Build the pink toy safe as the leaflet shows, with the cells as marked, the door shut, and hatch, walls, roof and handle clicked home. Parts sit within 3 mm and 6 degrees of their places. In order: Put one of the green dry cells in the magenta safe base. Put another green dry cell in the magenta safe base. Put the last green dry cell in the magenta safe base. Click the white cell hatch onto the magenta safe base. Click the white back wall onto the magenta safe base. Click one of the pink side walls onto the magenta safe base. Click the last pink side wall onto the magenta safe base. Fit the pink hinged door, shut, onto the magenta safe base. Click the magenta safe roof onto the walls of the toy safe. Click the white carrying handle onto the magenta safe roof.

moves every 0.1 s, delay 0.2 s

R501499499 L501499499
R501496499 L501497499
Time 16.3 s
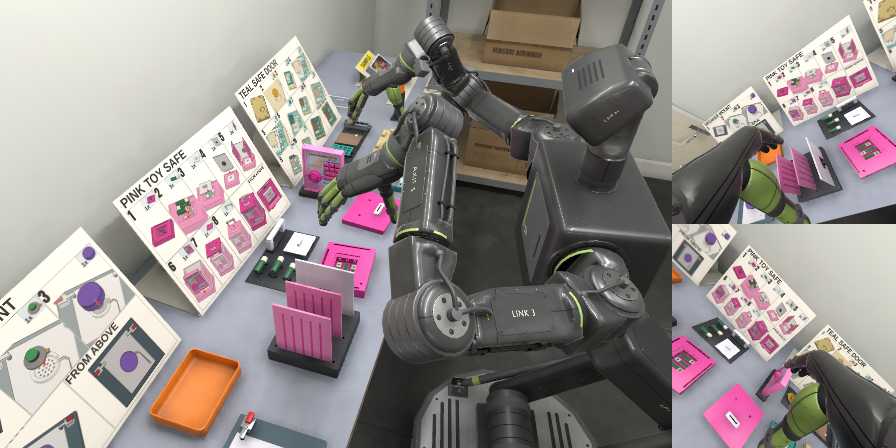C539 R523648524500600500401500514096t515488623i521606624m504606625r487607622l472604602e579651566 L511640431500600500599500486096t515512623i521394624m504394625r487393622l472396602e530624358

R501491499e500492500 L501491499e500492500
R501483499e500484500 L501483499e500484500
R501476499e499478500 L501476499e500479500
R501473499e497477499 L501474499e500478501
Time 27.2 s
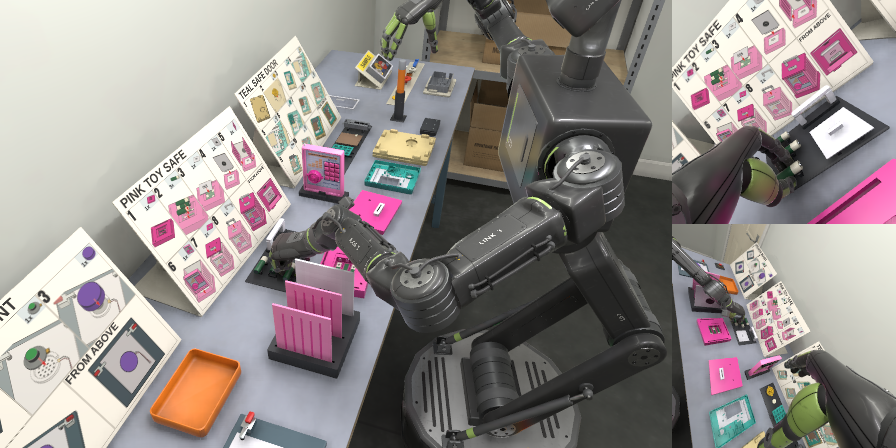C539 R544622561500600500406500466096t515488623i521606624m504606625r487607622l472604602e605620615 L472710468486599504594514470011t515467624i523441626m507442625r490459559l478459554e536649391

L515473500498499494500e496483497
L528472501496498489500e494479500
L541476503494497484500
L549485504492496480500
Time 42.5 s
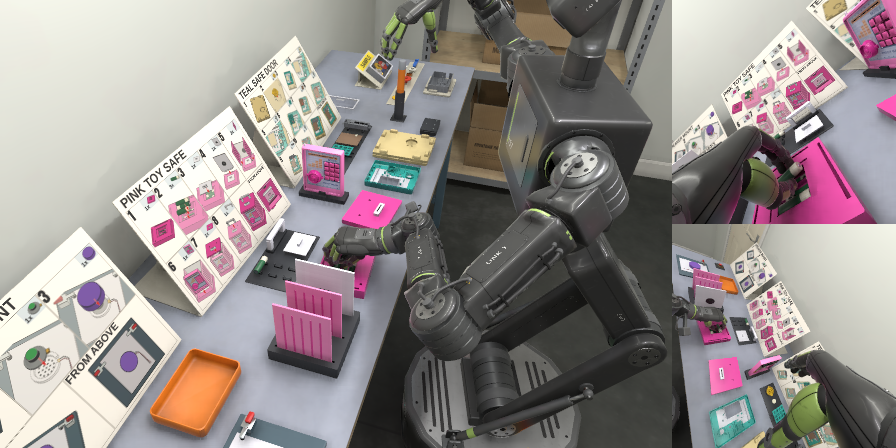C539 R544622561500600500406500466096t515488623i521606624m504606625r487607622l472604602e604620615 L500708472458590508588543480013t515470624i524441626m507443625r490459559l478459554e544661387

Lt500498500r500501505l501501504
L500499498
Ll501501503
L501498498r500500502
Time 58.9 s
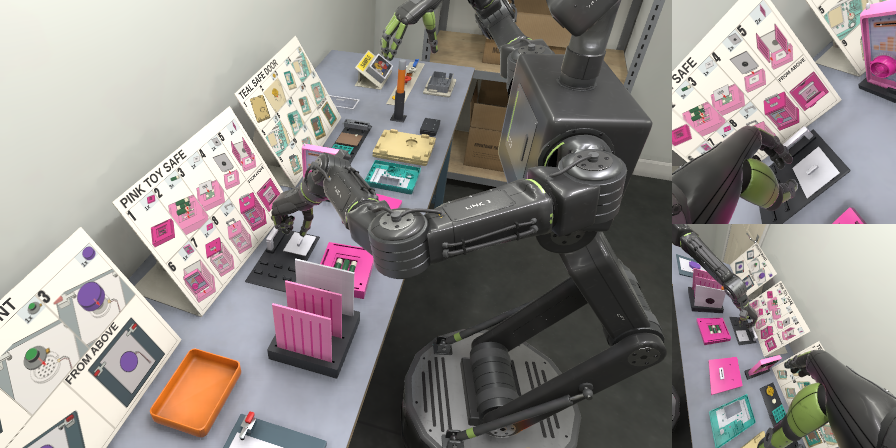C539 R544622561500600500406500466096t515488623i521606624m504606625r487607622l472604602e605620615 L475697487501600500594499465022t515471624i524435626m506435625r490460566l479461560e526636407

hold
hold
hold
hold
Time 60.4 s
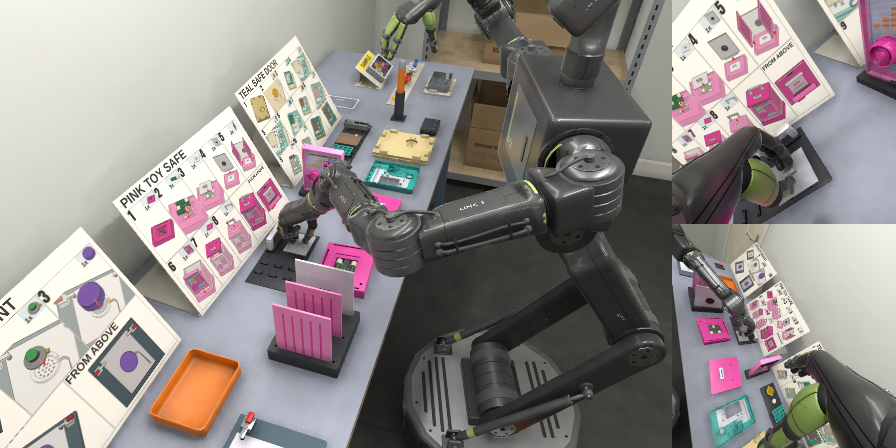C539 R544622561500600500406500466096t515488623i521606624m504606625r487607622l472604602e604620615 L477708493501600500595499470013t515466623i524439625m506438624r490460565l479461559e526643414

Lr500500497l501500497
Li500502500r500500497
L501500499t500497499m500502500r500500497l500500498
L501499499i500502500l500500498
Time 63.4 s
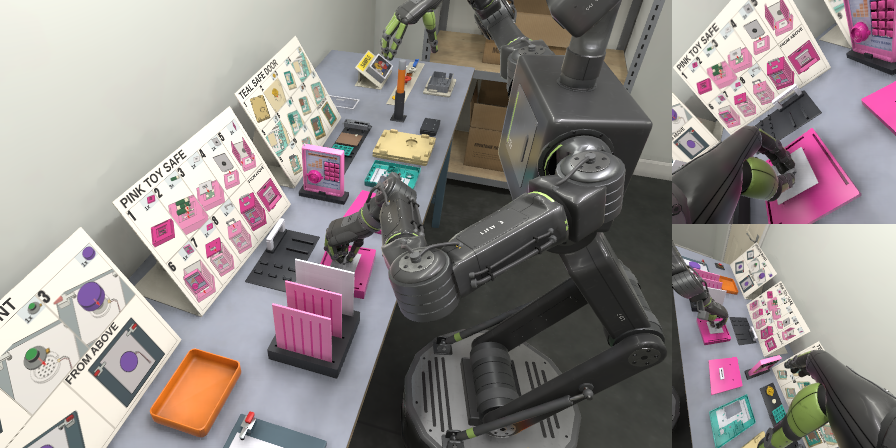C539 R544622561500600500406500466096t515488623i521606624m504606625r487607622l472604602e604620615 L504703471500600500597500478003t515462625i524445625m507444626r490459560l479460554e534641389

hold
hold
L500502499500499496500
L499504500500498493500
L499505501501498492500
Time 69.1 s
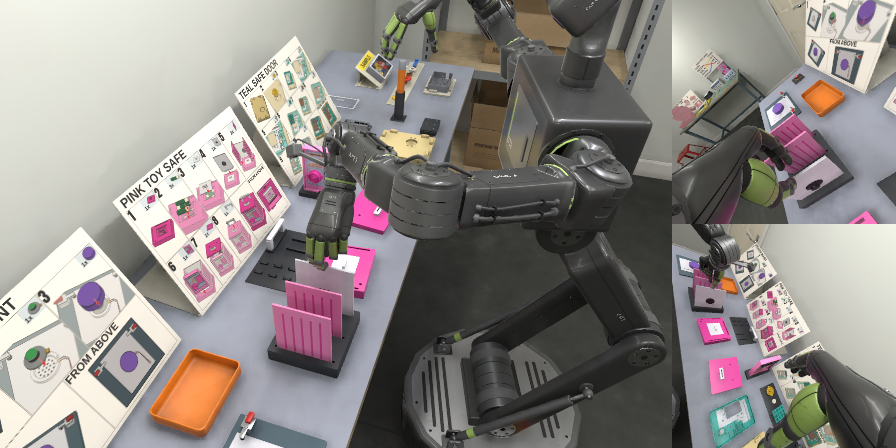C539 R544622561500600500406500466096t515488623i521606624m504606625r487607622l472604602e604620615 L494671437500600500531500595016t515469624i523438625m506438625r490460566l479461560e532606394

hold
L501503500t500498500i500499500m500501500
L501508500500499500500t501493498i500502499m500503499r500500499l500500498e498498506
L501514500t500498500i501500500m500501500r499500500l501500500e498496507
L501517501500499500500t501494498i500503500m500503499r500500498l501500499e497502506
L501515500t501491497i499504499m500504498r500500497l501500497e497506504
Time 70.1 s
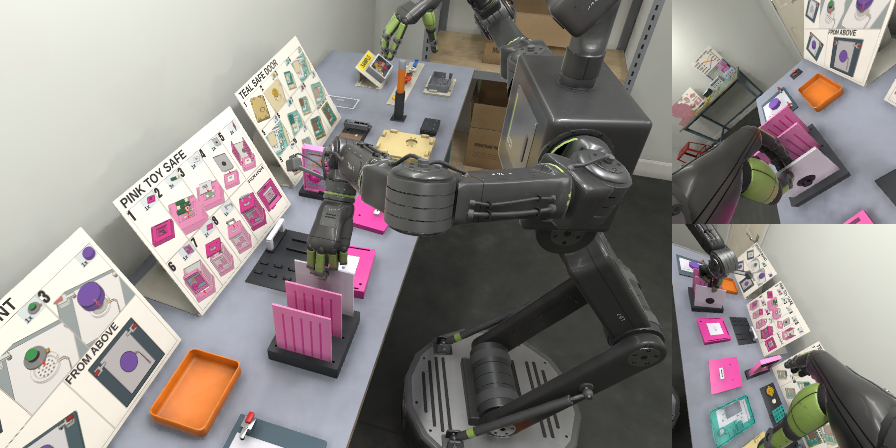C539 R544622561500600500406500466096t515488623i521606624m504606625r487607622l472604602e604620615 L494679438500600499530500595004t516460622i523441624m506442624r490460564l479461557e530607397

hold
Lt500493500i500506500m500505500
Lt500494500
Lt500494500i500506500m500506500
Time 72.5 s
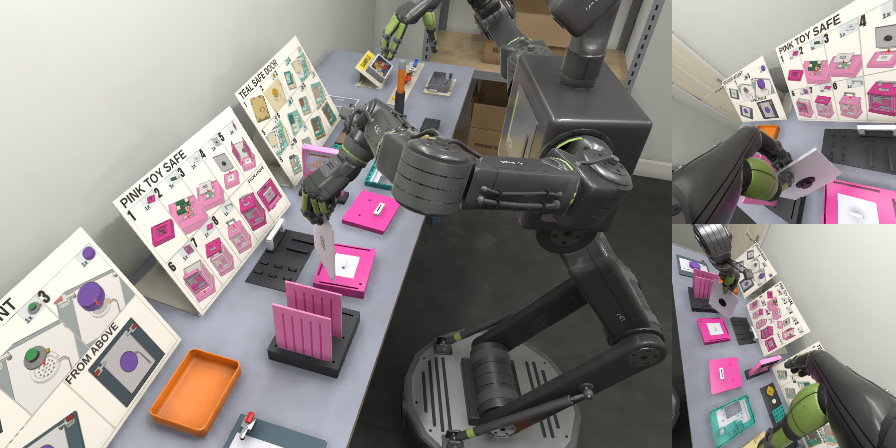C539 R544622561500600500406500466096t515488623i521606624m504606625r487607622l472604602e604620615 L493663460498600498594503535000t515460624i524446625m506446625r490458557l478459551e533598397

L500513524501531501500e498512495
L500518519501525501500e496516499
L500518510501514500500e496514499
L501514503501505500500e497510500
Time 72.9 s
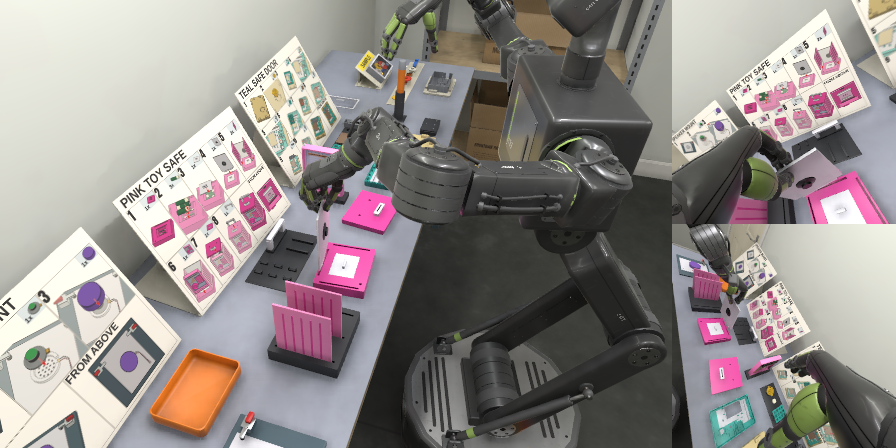C539 R544622561500600500406500466096t515488623i521606624m504606625r487607622l472604602e604620615 L492667472496600500599504486000t515460624i524446625m506446625r490458556l478458551e533600395

L502507499e499504500
hold
hold
L500499499
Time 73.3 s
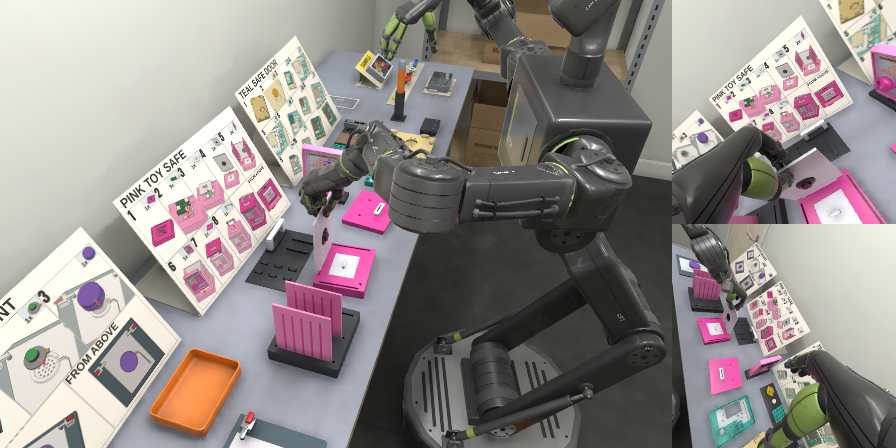C539 R544622561500600500406500466096t515488623i521606624m504606625r487607622l472604602e604620615 L492672474496600500597504477000t515460624i524446625m506446625r490458556l478458551e532604395

hold
hold
hold
L501502502499498501500
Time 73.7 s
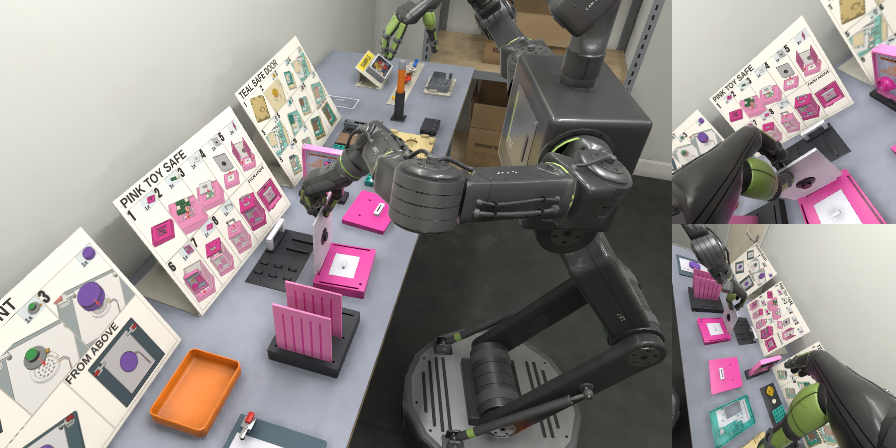C539 R544622561500600500406500466096t515488623i521606624m504606625r487607622l472604602e604620615 L492672474496600501597504478000t515460624i524446625m506446625r490458556l478458551e532604395

L501504505498496502500
L500505504498497502500
L500505501
L501504499
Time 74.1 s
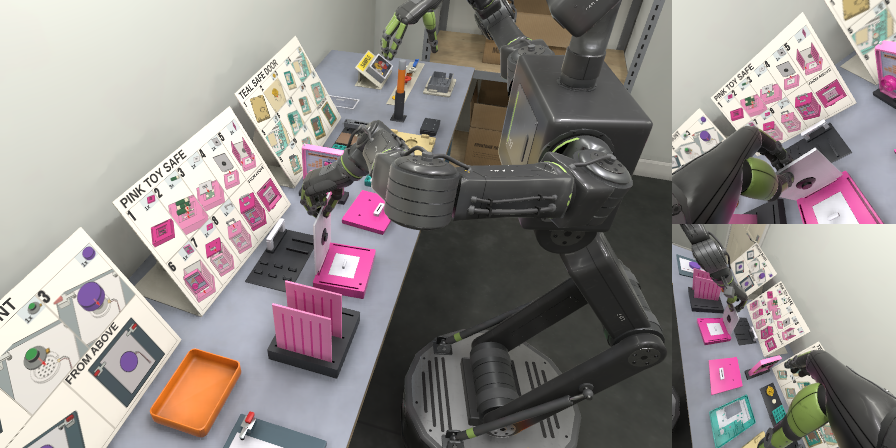C539 R544622561500600500406500466096t515488623i521606624m504606625r487607622l472604602e604620615 L492674476494600499598505481000t515460624i524446625m506446625r490458556l478458551e531605398

L501502499
L502502498501500499500
L501503497502500499500
L500504495503500499500
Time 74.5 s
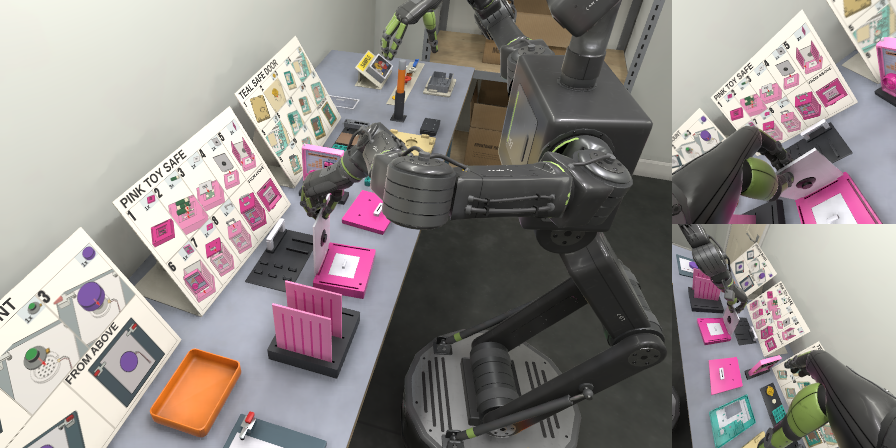C539 R544622561500600500406500466096t515488623i521606624m504606625r487607622l472604602e604620615 L492675476494600498598506482000t514460624i524447625m506445625r490458556l478458551e530606399

L501504495503500499500t503487496m500506498r500499500
hold
hold
L501504497500500499500
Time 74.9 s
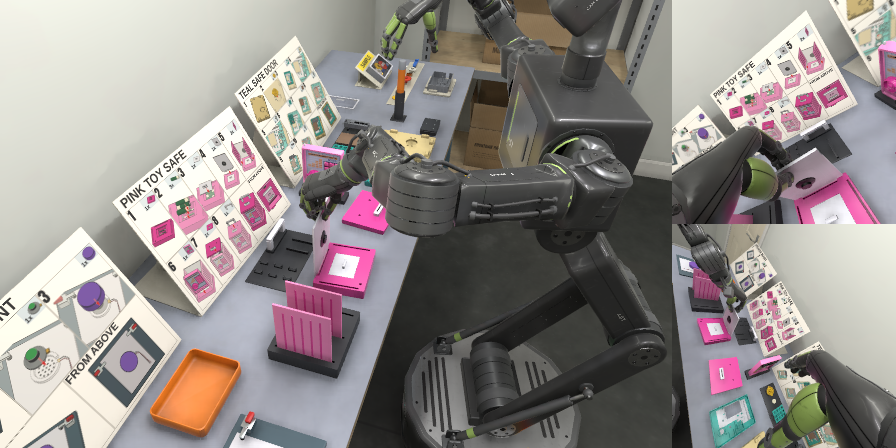C539 R544622561500600500406500466096t515488623i521606624m504606625r487607622l472604602e604620615 L492675475494600502598506482000t515460624i524447625m506445625r490457556l478458551e531607396

hold
L501503498
L501501498
L501498498
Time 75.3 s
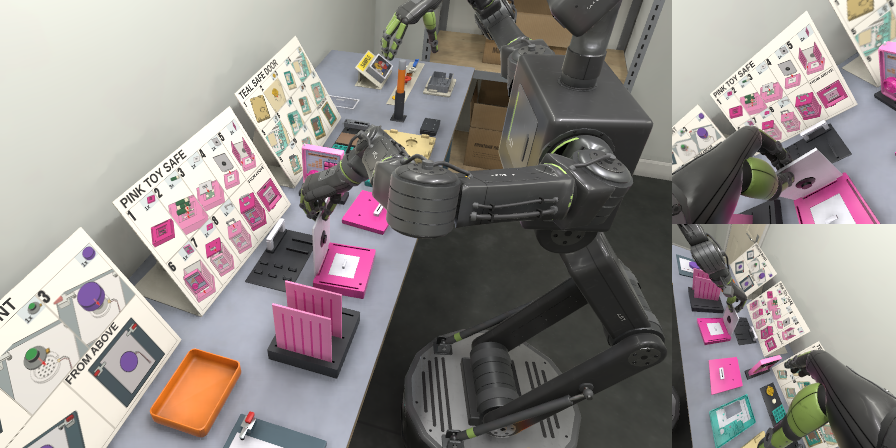C539 R544622561500600500406500466096t515488623i521606624m504606625r487607622l472604602e604620615 L492675475495600503598506482000t515460624i524447625m506446625r490457556l478458551e531607396

L501496498
L501494498
hold
hold
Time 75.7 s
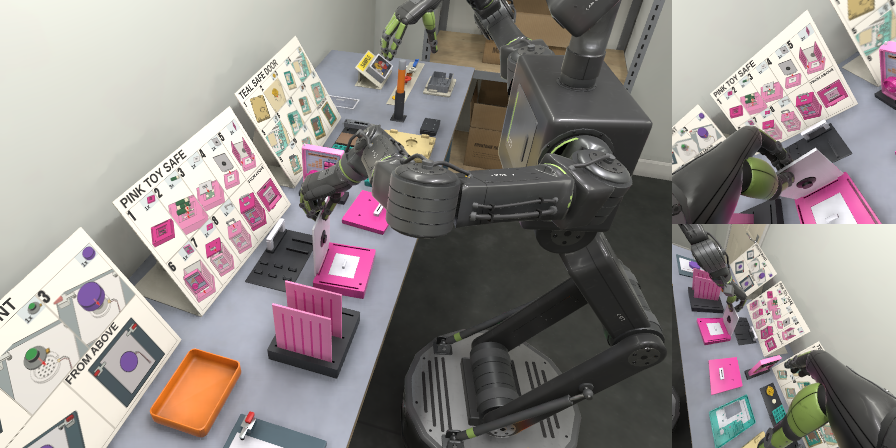C539 R544622561500600500406500466096t515488623i521606624m504606625r487607622l472604602e604620615 L491675475495600502598505482000t515460624i524447625m506445625r490457556l478458551e531606396

hold
hold
hold
hold
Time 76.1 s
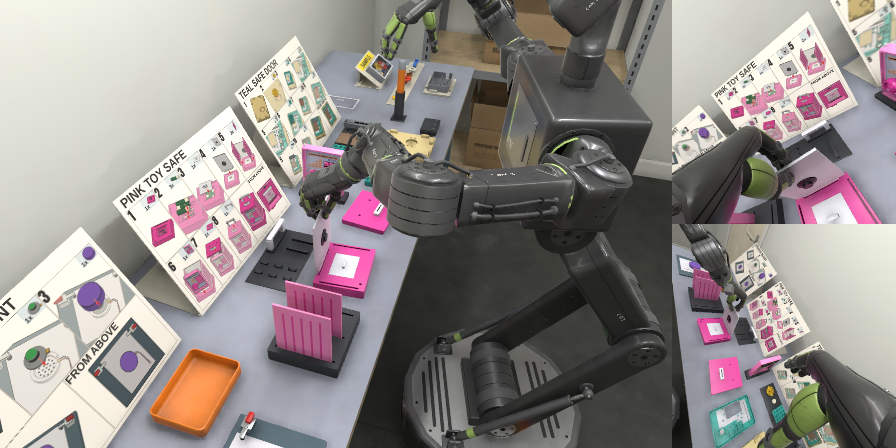C539 R544622561500600500406500466096t515488623i521606624m504606625r487607622l472604602e604620615 L492674475495600502598505482000t515460624i524447625m506445625r490457556l478458551e531606395

hold
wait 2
L502498501498500501500
L503498503496499502500
L503498504494499502500
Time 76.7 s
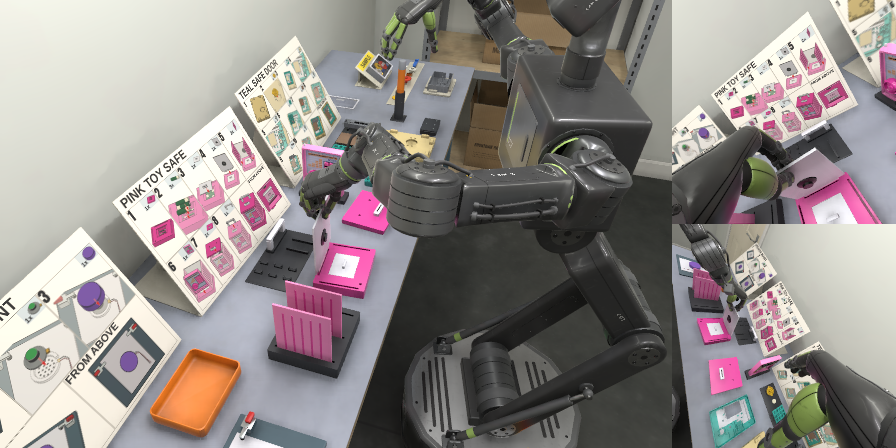C539 R544622561500600500406500466096t515488623i521606624m504606625r487607622l472604602e604620615 L492674475495600502598505482000t515460624i524447625m506445625r490457556l478458551e531606395

L503499503494499502500e496494515
L502501501
L500504500
L500504499
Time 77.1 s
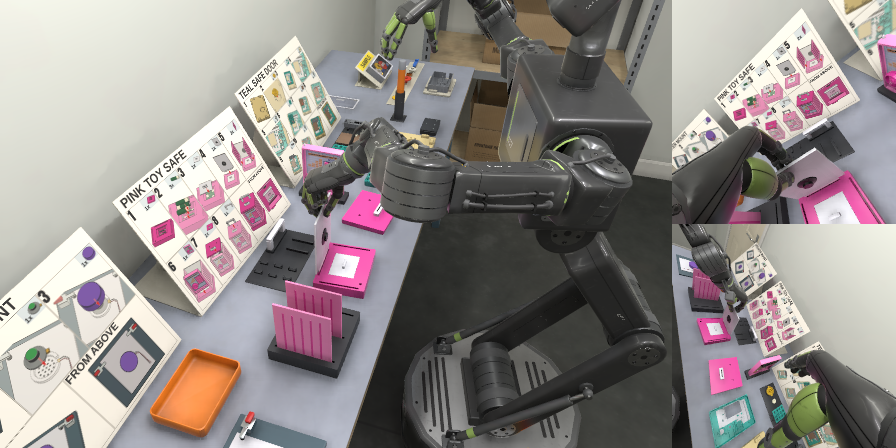C539 R544622561500600500406500466096t515488623i521606624m504606625r487607622l472604602e605620615 L492674476492600494598506483000t515460624i524447625m506445625r490457556l478458551e530604401

L501502499
L501501498501500500500
L501501497503500499500
L501501495503500499500
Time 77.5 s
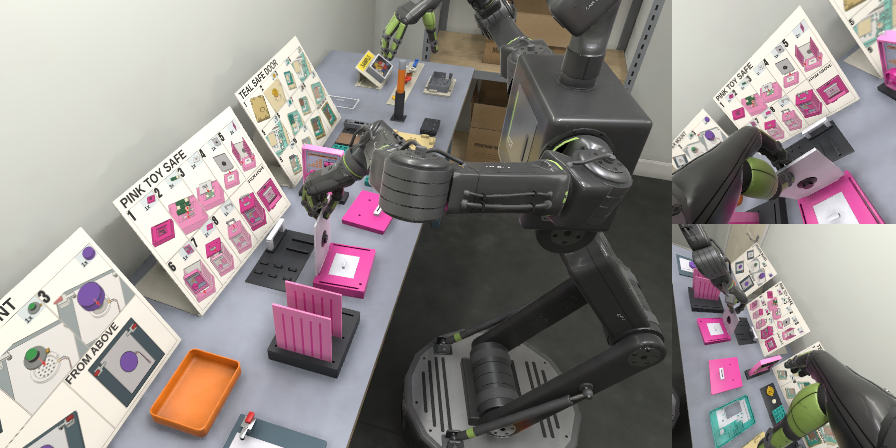C539 R544622561500600500406500466096t515488623i521606624m504606625r487607622l472604602e604620615 L492676476493600494598506483000t515460624i524447625m506445625r490457556l478458551e529605402

L500500494503500499500
L500500496
hold
hold
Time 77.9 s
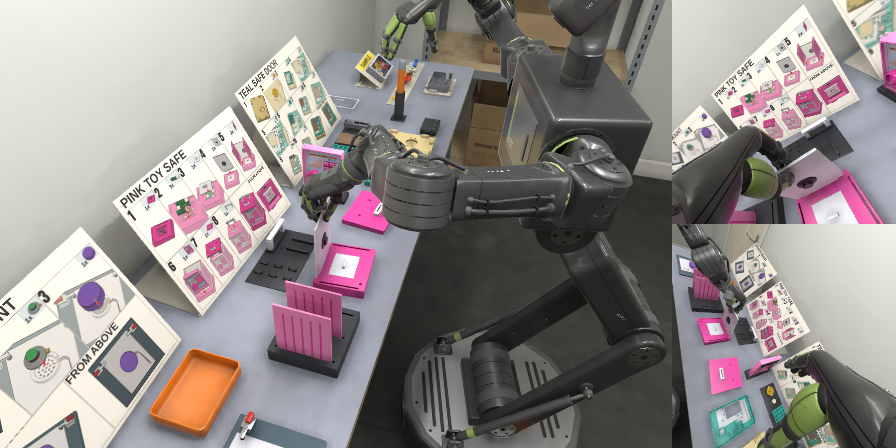C539 R544622561500600500406500466096t515488623i521606624m504606625r487607622l472604602e605620615 L492676475494600498598506483000t515460624i524447625m506445625r490457556l478458551e530606399

hold
L501500499t503484494i497509496m499507496
L501502499t503483493i497510496m499508496
L501503499
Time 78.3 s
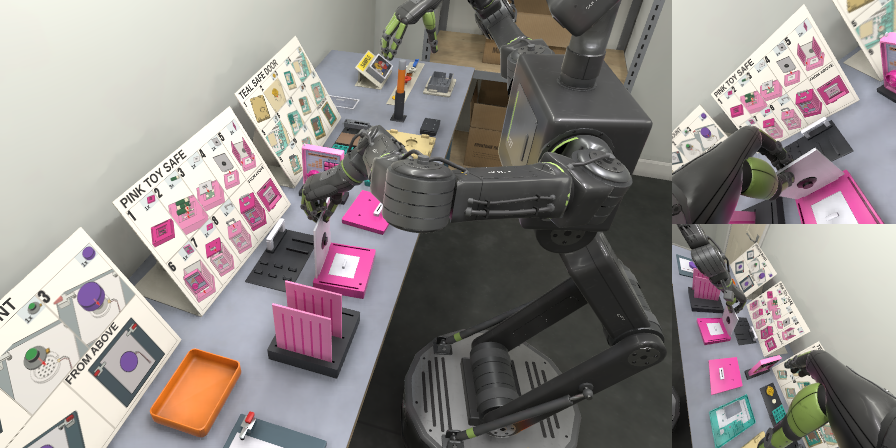C539 R544622561500600500406500466096t515488623i521606624m504606625r487607622l472604602e605620615 L492676475494600498598506483000t515460624i524447625m506445625r490457556l478458551e530606398

L501503499
L501503499t503483493
L502504499
Le500498501
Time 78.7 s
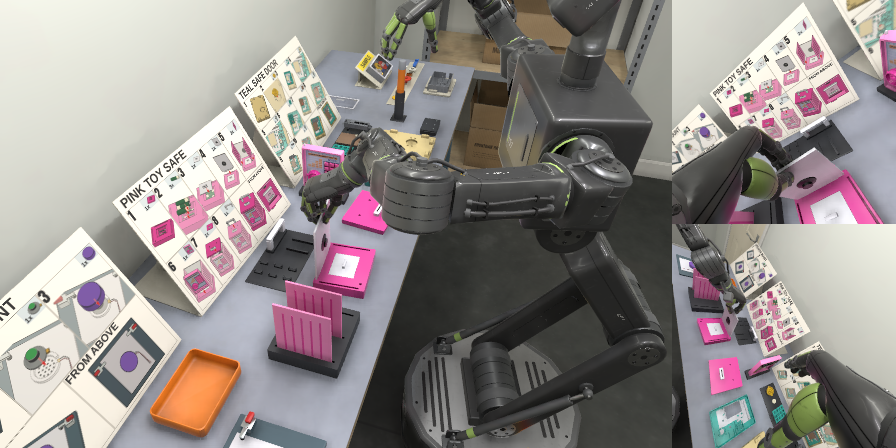C539 R544622561500600500406500466096t515488623i521606624m504606625r487607622l472604602e605620615 L492678475494600498598506483000t515460624i523447625m506446625r490457556l478458551e530607398

L501503499
hold
hold
L502501499t503487495i499507497m500506497
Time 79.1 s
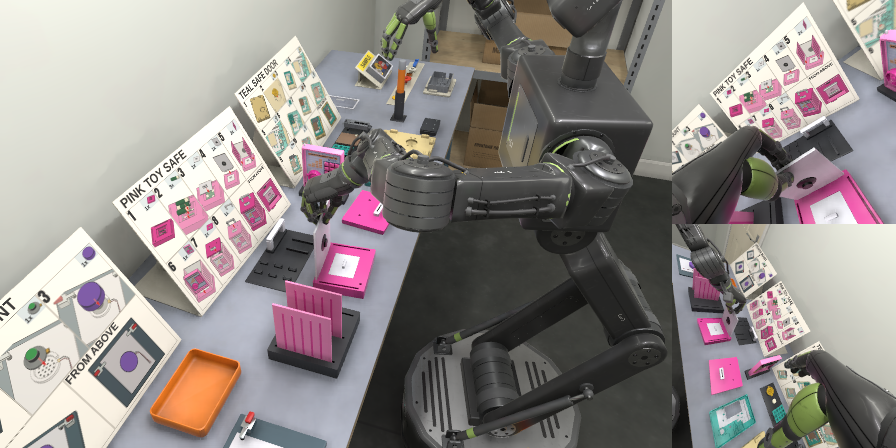C539 R544622561500600500406500466096t515488623i521606624m504606625r487607622l472604602e604620615 L492678475493600498598506483000t514460624i523447625m506446625r490457556l478458551e530607399

L502499499t501496499i500502499m500502499
L501499499t500501500i500499500m500499500
L501498499t500503500i500497500m500497500
L502494499t500505500i500495500m500495500
L501489499t500507500i500492500m500494500r500502503l501502502
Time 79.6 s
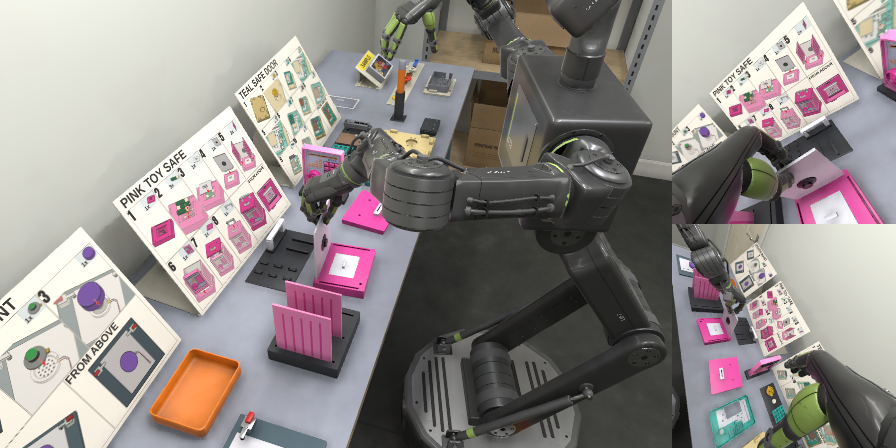C539 R544622561500600500406500466096t515488623i521606624m504606625r487607622l472604602e604620615 L492678475494600498598506483002t514462624i524445625m506444625r490457556l478458551e530607399

L501484498t501505500i500495500r500503504l501502506
L501481497500502500500m500498500r500502506l500501504
L500480489500510500500l500501503
L499481479501519499500l500500502
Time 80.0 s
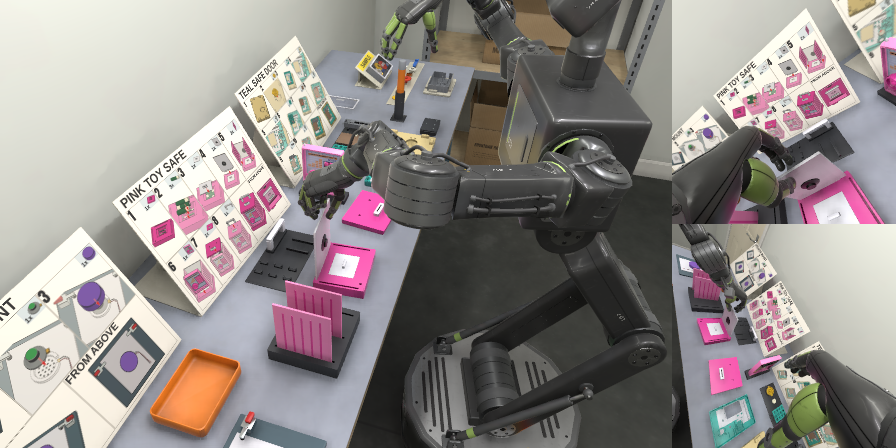C539 R544622561500600500406500466096t515488623i521606624m504606625r487607622l472604602e604620615 L492673475494600498598506483015t515468624i524438625m506438625r490460560l479460555e530605398

L499485469501526499500r500500502e525498456
L499490465500531498500r500500502l501500502e529499454
L499493466500531499500r500500502e527499464
L498494470500528499500r500500502l500500502
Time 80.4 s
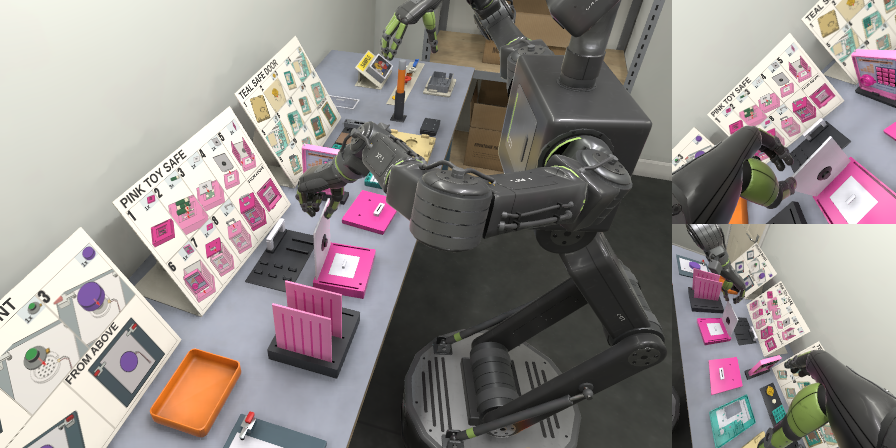C539 R544622561500600500406500466096t515488623i521606624m504606625r487607622l472604602e604620615 L492666465495600500588504454015t515468624i524438625m506438625r490460564l478461557e538602385

L498496471500527499500l500500501
L498497471500527499500
L498498471500527499500e509527484
L499499468499530499500e505528489
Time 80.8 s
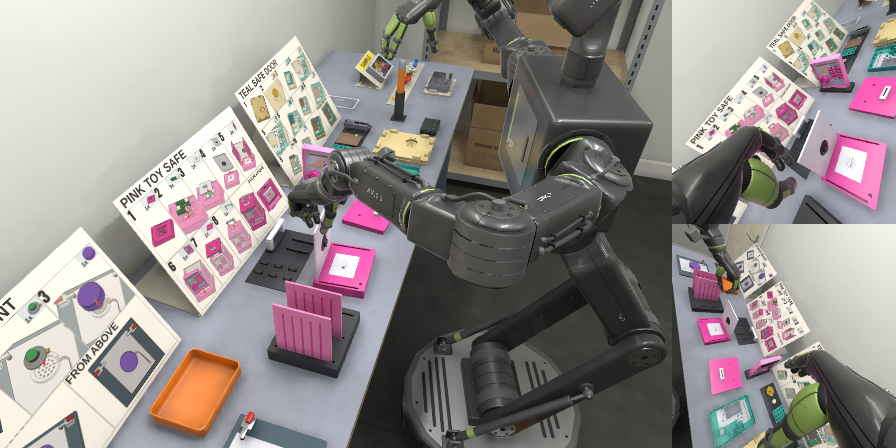C539 R544622561500600500406500466096t515488623i521606624m504606625r487607622l472604602e604620615 L491664452497600501562503421015t515468624i524438625m506438625r490460566l479461559e548604371

L499501464499534499500
L498501463499536500500
L499503462499536500500
L499507466499534499500
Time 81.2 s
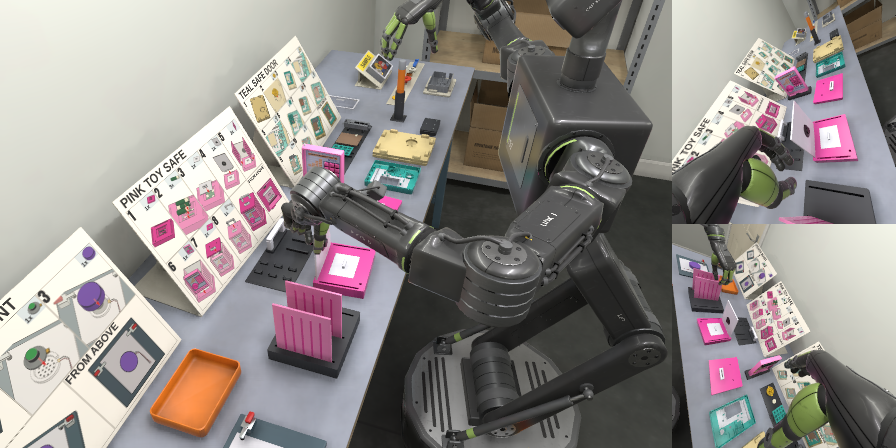C539 R544622560500600500406500466096t515488623i521606624m504606625r487607622l472604602e604620615 L490664438499600502520502402015t515468624i524438625m506438625r490460566l479461559e551615366

L499511471498529499500
L500512480498520499500
L501512490499510500500
L502509497e498499502
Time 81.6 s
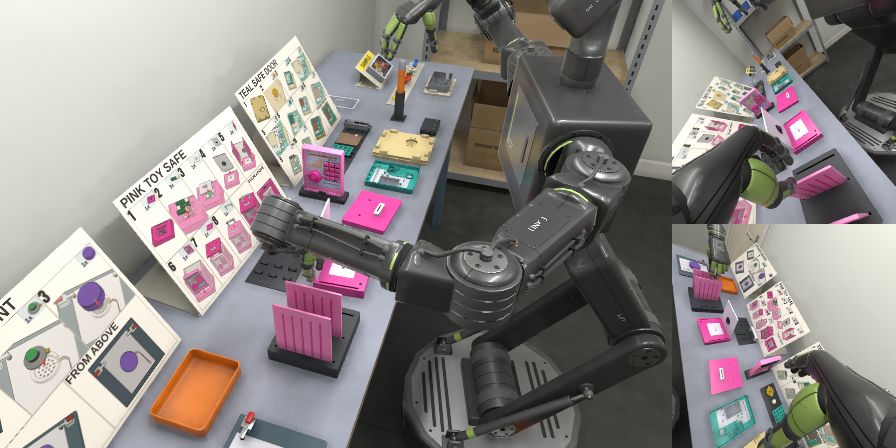C539 R544622560500600500406500466096t515488623i521606624m504606625r487607622l472604602e604620615 L489668424500600501475501403015t515468624i524438625m506438625r490460566l479461559e547620369

Le499496501
hold
hold
hold
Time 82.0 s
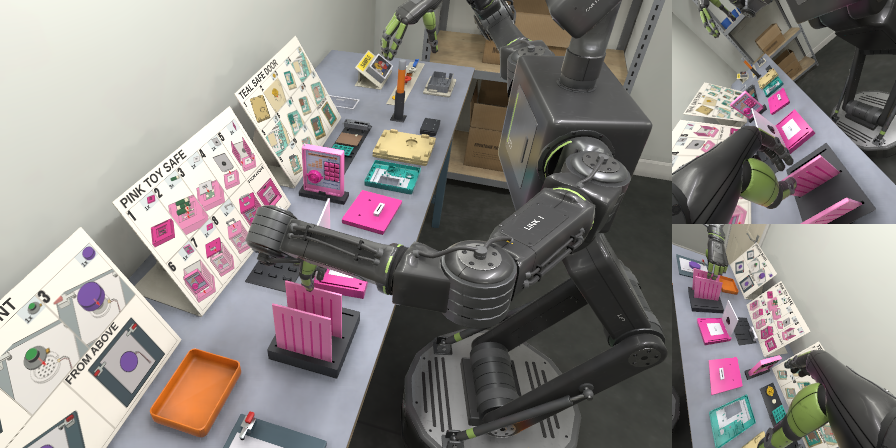C539 R544622561500600500406500466096t515488623i521606624m504606625r487607622l472604602e604620615 L490671423500600501470501405015t515468624i524438625m506438625r490460566l479461559e546620370

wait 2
L501503500
L501508501
L501514501499500500500
L501517501
